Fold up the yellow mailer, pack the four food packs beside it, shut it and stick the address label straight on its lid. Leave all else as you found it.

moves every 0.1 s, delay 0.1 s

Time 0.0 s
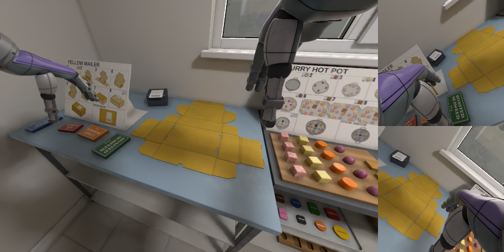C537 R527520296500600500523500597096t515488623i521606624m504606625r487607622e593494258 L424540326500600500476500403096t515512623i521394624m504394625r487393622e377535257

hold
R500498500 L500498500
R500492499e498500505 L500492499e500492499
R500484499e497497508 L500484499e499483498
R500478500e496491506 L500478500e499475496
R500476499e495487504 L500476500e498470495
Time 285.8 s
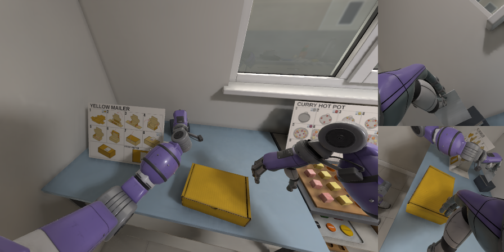C537 R569599305516598486413520545073t515503624i521591626m504591625r488592622e605575240 L490596395491563577508578438000t515457623i523446625m506445624r490457556e449595283

hold
L505489489501501500500
L511480475503503500500
L517483462504505500500
L520491455505505500500
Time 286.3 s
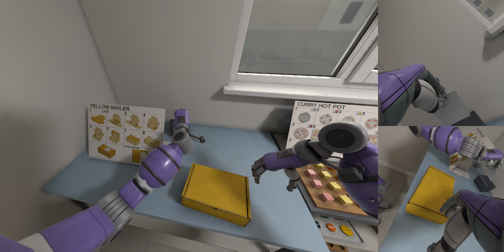C537 R569599305516598486413520545073t515503624i521591626m504591625r488592622e605575240 L493591388493560579506580440000t515457623i523446625m506445624r490457556e448597281

L521495452506505500500e493515474
L522496452506506501500e493513475
L521497453505506501500e494512475
L520498454505506500500e496511475
L518500456504505500500e496509476
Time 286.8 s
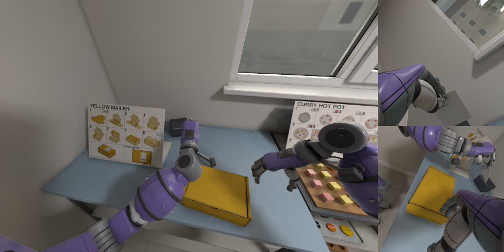C537 R569599305516598486413520545073t515503624i521591626m504591625r488592622e605575240 L505588362502553585499585447000t515457623i523446625m506445624r490457556e444604267

L517502458503505500500
L516503462503505500500
L515505463502505499500
L514505463502505499500
L513505464502505500500e494503482
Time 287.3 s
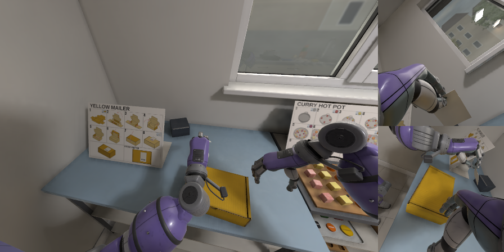C537 R569599305516598486413520545073t515503624i521591626m504591625r488592622e605575240 L514589340510548587495588452000t515457623i523446625m506445624r490457556e443608254

L513506465501506500500e494502484
L513506465501505500500e495503483
L513506464501505500500
L514506464501505500500t500490496
L513506465502505500500
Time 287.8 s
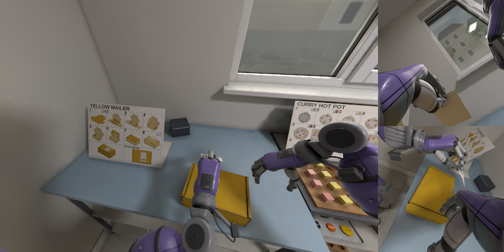C537 R568599305516598486413520545073t515503624i521591626m504591625r488592622e605575240 L521592320519546587491589455000t515457623i523446625m506445624r490457556e440610244

L513506465502505499500
L513506464501505499500
L513505466501505500500
L508503479
hold
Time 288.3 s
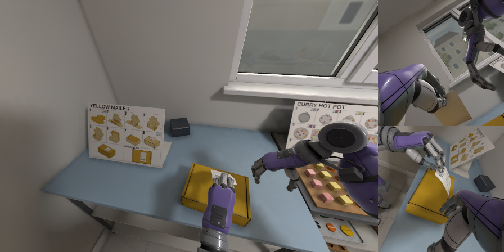C537 R568599305516598486413520545073t515503624i521591626m504591625r488592622e605575240 L528594302527544586487590458000t515457623i523446625m506445624r490457556e439610234

L500500500500501500500
L500500501
hold
L501501502
L502504507499502497500
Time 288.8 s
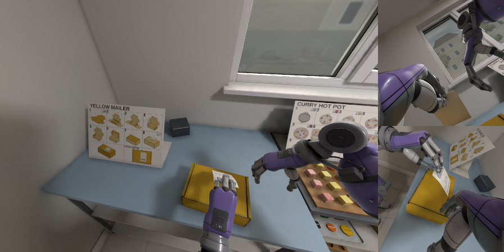C537 R569599305516598486413521545073t515503624i521591626m504591625r488592622e605575240 L529595302528543586487590459000t515457623i523446625m506445624r490457556e439610234

L504507513498503495500
L505509516497504494500e499499515
L505509514497504495500e498499515
L503506509498503497500
hold
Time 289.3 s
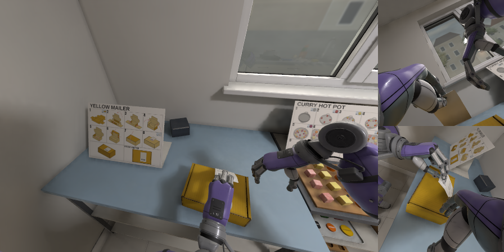C537 R569599305516598486413521545073t515503624i521591626m504591625r488592622e605575240 L531599308536544582492589456000t515457623i523446625m506445624r490457556e439610239

hold
hold
hold
R489503504 L499504497
R478505509 L498508494
R472506511500500499500 L497510495499500500500
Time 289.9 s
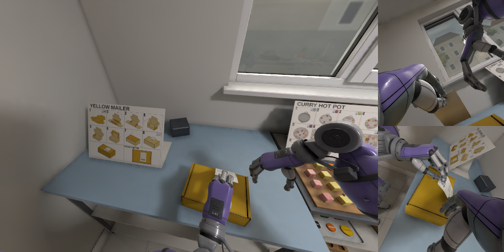C537 R565600306516598486413520545073t515503624i521591626m504591625r488592622e605576241 L531600307537544582492589455000t515457623i523446625m506445624r490457556e438610240

R472506510 L498510496497500501500
R473506509 L499511494495500502500
R474506509 L499511493493500502500
R474506510 L498512493492500502500t499491497
R474507510 L498513493493500502500
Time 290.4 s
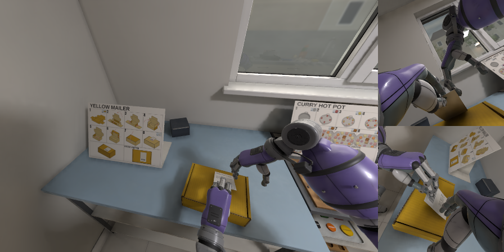C537 R551603311517598485413521545073t515503624i521591626m504591625r488592622e597579249 L530606304536552578490585448000t515457623i523446625m506445624r490457556e437610237

R482511506 L498514494494500502500
R491515503 L498513495495500501500
R495517501 L499508496497500501500
R496515501
R497513501
